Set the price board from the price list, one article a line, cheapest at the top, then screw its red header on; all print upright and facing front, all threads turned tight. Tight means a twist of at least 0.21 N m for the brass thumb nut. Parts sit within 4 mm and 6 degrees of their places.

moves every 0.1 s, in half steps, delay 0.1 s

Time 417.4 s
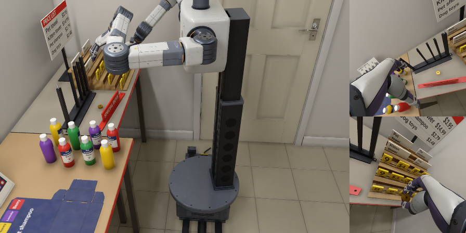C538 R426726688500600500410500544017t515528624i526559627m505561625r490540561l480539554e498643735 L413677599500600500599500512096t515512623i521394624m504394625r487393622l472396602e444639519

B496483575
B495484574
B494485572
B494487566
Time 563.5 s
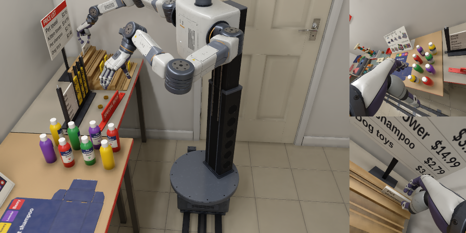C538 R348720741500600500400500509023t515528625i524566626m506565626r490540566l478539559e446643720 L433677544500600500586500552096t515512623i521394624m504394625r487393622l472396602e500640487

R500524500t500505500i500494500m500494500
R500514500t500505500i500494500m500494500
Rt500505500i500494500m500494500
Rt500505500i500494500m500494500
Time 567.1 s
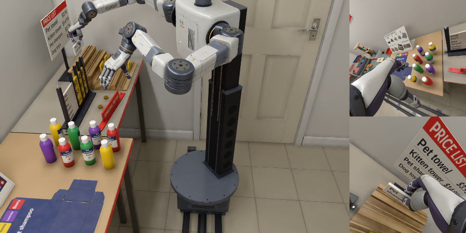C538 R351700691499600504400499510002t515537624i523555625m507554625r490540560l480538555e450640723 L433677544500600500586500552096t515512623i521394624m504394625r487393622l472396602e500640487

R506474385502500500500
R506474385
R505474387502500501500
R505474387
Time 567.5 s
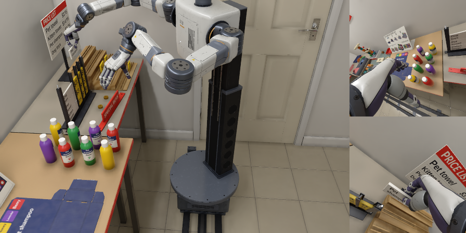C538 R352694668499600505400499510002t515537624i523555625m507554625r490540560l480538555e442642717 L433677544500600500586500552096t515512623i521394624m504394625r487393622l472396602e500640487

R506476385502500500500
R506478385
R508482383502500500500
R508484383e442470426 Le500500498
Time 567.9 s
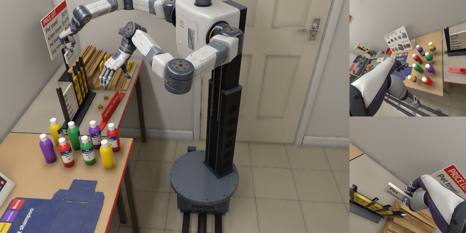C538 R354690646499600506401498510002t515537624i523555625m507554625r490540560l480538555e431644706 L433677544500600500586500552096t515512623i521394624m504394625r487393622l472396602e500640487

R508488383502500501500e443466421
R505484387502500501500e450474416
R508490385502500500500e452496407
R506486385502500500500e457494403
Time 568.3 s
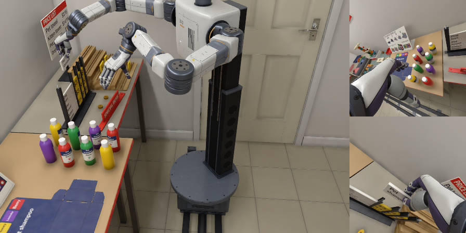C538 R355687623498600508401497510002t515537624i523555625m507554625r490540560l480538555e420640691 L433677544500600500586500552096t515512623i521394624m504394625r487393622l472396602e500641487

R506490385e463494400
R506492393502500501500e469496403
R506514426e482506435
R503534464e492512469
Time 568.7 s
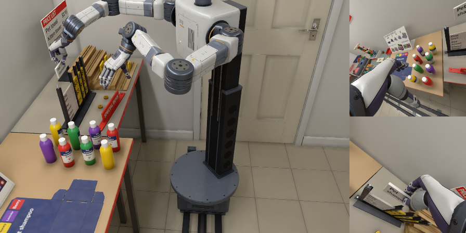C538 R356685600498600509401497510002t515537624i523555625m507554625r490540560l480538555e413639672 L433677544500600500586500552096t515512623i521394624m504394625r487393622l472396602e500640487

R500532494
hold
hold
R500500500
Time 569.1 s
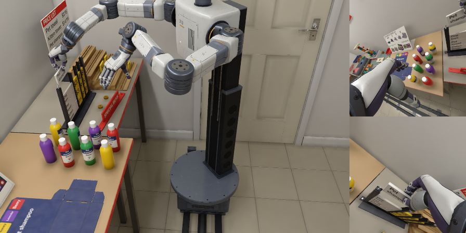C538 R357689596498599510401497510002t515537624i523555625m507554625r490540560l480538555e412641667 L433677544500600500586500552096t515512623i521394624m504394625r487393622l472396602e500641487

hold
R500502500500498500500
R500508500500492502500
R500512500501490504500
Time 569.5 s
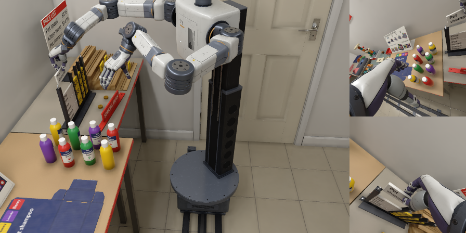C538 R357689596498599510401497510002t515537624i523555625m507554625r490540560l480538555e412641667 L433677543500600500586500552096t515512623i521394624m504394625r487393622l472396602e500641487

R502516500
R500516498
R500518498
R499514494
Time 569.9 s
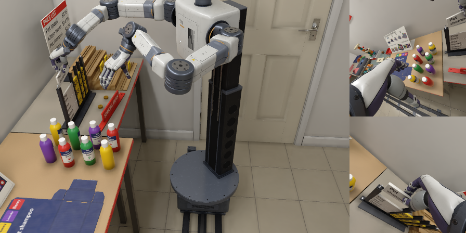C538 R357692596495599510400495505002t515537624i523555625m507554625r490540560l480538555e412642669 L433677544500600500586500552096t515512623i521394624m504394625r487393622l472396602e500641487

R500508492
R499504494496500499500
R500506502490500500500
R502508508486500501500
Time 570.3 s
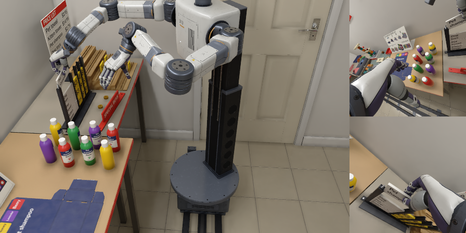C538 R356694594496599509400495505002t515537624i523555625m507554625r490540560l480538555e412643668 L433677544500600500586500552096t515512623i521394624m504394625r487393622l472396602e500641487

R502512508486500501500
R500520508490500500500
R501532504
R500546502498500500500
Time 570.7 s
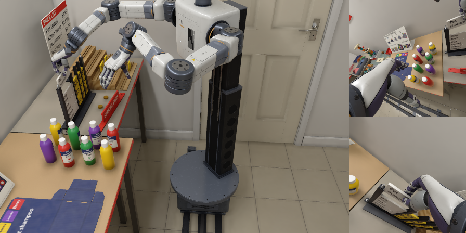C538 R357697596495600501400495506002t515537624i523555625m507554625r490540560l480538555e413645673 L433677544500600500586500552096t515512623i521394624m504394625r487393622l472396602e500641487

R500558500
R500552500e501518498
R500528500e499504494
R500508500
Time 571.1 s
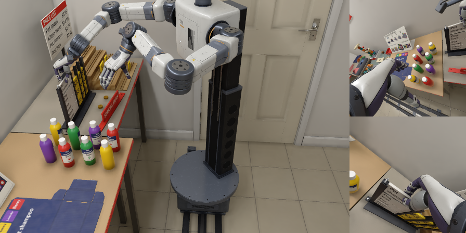C538 R357707596495600500400495506002t515537624i523555625m507554625r490540560l480538555e413649673 L433677544500600500586500552096t515512623i521394624m504394625r487393622l472396602e500641487

hold
hold
Rt502517494i499492497m499492496l500499500
Rt501506498i500497499m500497499l499500500
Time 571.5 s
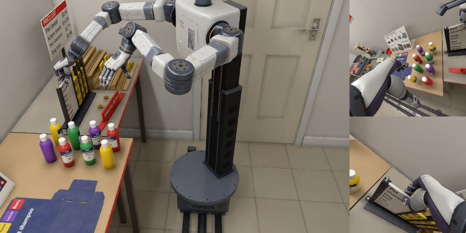C538 R357708596495600500400495506002t515537624i523555625m507554625r490540560l480538555e413649672 L433677544500600500586500552096t515512623i521394624m504394625r487393622l472396602e500641487

Rt500499500i500501500m500501500l500501500
Rt500497500i500503500m500503500l501500500
Rt500496500i500505500m500505500l501500500
Rt500484499i499517499m500518499r500500502l500500502
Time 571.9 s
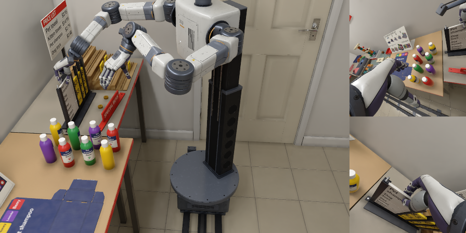C538 R357708596495600500400495506008t515534624i523557626m507557625r490540560l479538555e413649672 L433677544500600500586500552096t515512623i521394624m504394625r487393622l472396602e500641487

Rt500488500i500514500m499515500l500500502
Rr500500502l500501504
Ri501502500m499502500r500500502
Rr500500502
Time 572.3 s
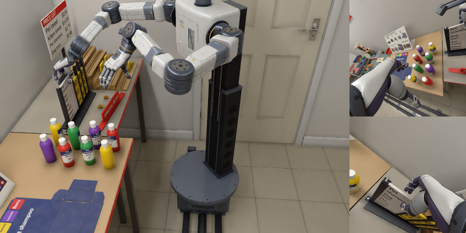C538 R357708596495600500400495506035t515522624i523572625m506572625r490540562l479539558e413649672 L433677544500600500586500552096t515512623i521394624m504394625r487393622l472396602e500641487

R500496500r500500502l500500501
R500470502r500500502l500500501
R502444508r500500502
R511434536
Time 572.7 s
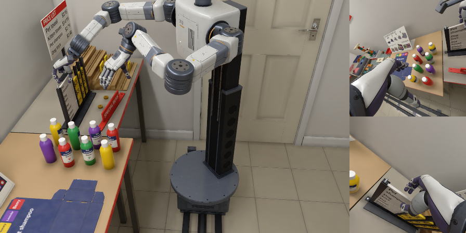C538 R357704596495600500400495506035t515522624i524572625m506572625r490540565l478539559e413648673 L433677544500600500586500552096t515512623i521394624m504394625r487393622l472396602e500641487

R523444568
R531464597500502498500
R535484607
R536496613
